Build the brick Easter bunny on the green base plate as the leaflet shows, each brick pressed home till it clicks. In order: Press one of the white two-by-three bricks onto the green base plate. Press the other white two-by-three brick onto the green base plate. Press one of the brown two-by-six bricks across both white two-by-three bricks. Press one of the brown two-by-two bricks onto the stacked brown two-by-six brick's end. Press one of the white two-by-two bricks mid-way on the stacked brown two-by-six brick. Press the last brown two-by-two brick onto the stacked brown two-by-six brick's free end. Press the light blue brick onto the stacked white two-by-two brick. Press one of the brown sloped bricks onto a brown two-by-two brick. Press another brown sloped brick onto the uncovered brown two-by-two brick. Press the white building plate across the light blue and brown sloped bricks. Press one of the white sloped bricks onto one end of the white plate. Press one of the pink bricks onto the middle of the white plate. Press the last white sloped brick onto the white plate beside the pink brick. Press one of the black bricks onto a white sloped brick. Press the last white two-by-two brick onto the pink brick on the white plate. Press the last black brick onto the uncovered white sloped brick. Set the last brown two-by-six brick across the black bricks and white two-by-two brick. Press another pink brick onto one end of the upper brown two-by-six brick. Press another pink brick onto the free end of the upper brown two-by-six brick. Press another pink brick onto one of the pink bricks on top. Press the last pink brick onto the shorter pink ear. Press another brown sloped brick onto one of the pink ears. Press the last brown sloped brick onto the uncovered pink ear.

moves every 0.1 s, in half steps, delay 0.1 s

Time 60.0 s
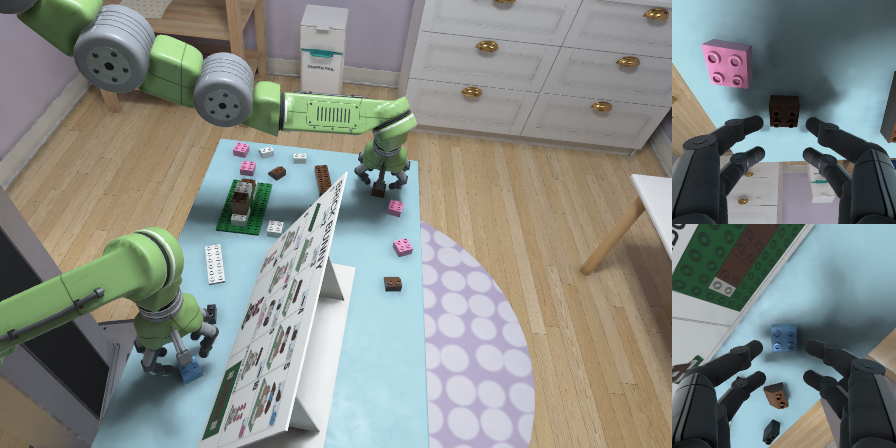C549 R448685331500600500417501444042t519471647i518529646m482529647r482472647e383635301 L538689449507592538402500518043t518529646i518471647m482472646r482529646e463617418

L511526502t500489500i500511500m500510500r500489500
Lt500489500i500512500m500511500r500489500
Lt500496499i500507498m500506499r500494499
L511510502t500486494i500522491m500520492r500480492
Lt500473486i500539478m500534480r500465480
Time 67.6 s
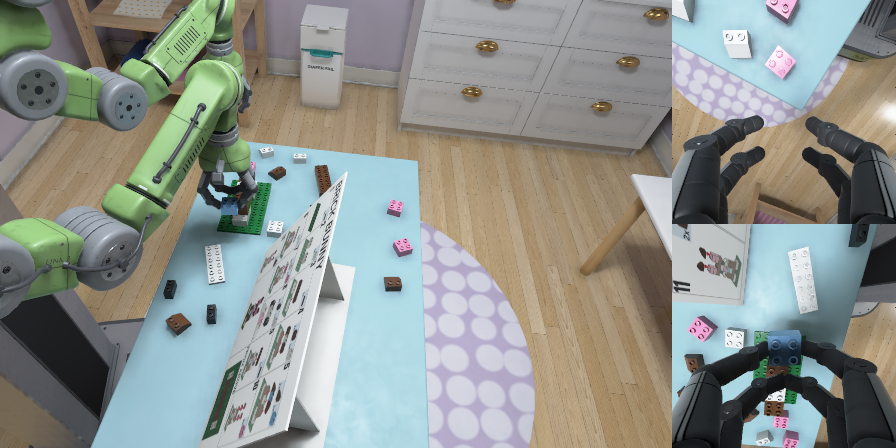C549 R457671411500600499400500495025t518481645i518521645m482505641r482495640e429635347 L440675492500600500408500461042t519529647i518471647m482472646r482529647e407632428

R514518590503512500500
R511522566503508500500
R508524542
R507520519503502500500
hold
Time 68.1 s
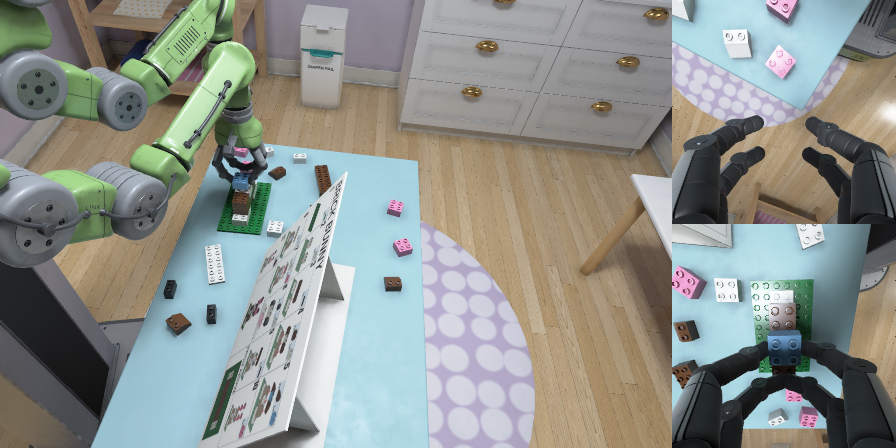C549 R459675431499600499400500505025t518481645i518521645m482505641r482495640e434629363 L440675492500600500408500461042t519529647i518471647m482472646r482529647e407632427

hold
hold
R506508500 L503504500
R506510500500498500500
R506512500
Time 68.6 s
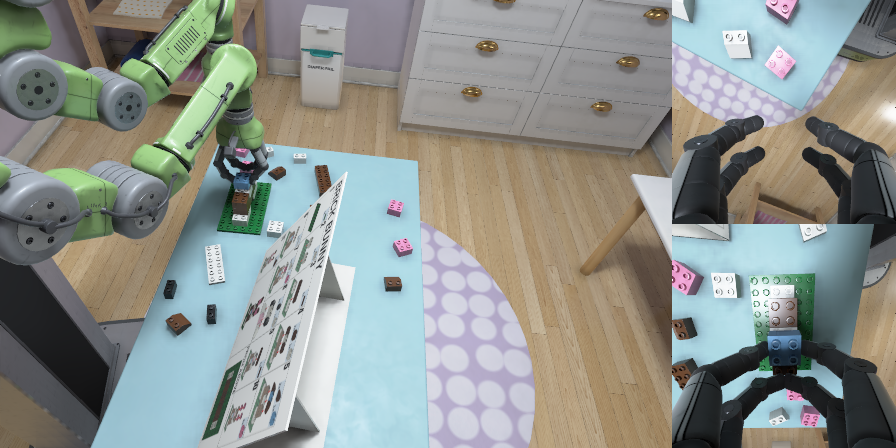C549 R460676431500600500400500505025t518481645i518521645m482505641r482495640e434630363 L440675492500600500408500461042t519529647i518471647m482472646r482529647e407632427

R503512503
R501508501
R500506497
R503506497
R507506501
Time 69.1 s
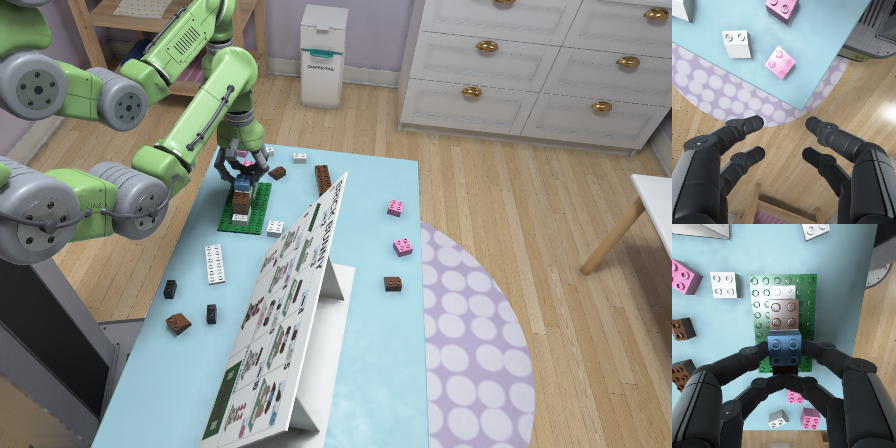C549 R460677431500600500400500504025t518481645i518521645m482505641r482495640e434630362 L440675492500600500408500461042t519529647i518471647m482472646r482529647e407632427

R506506502
R503508505
R502516504
R501526501
R501526499
